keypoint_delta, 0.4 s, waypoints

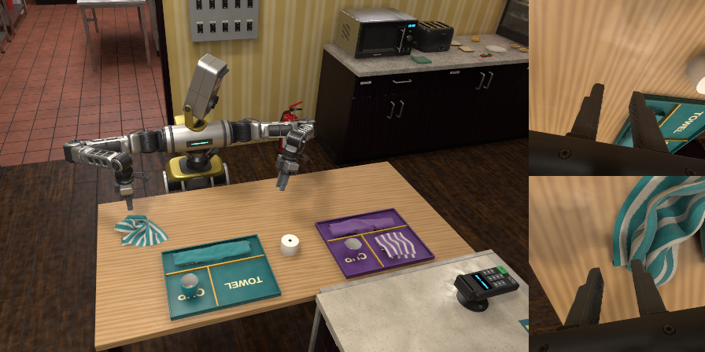R -504 1101 1299, 0 100 0, 30 0 -95, 30. L 111 1033 1366, -23 93 -29, 35 -20 -91, 28. Base. Camera 1178, 2 58 81, 100 -4 0

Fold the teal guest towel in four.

R497557504507501499496501505
